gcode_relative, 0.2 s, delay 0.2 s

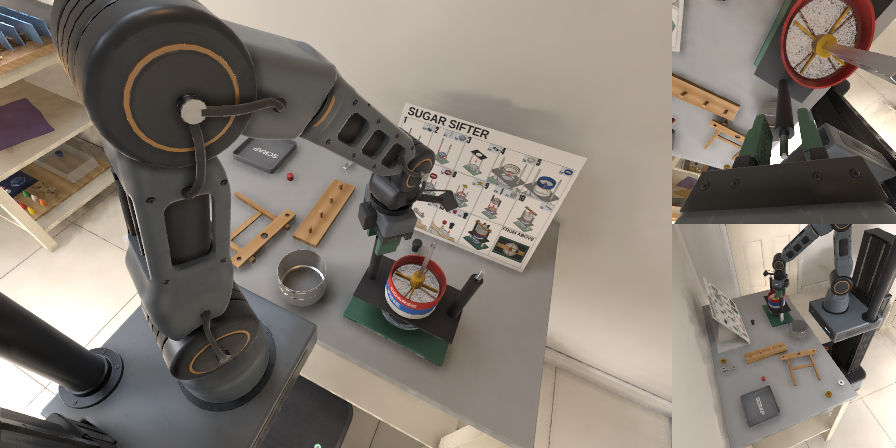R 349 -146 231, 0 -1 -100, -73 -68 1, 34. Base. Camera -36 -217 741, 57 25 -78, 45 -89 5

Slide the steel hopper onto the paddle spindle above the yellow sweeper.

G91 G1 X0.1 Y8.9 Z23.6
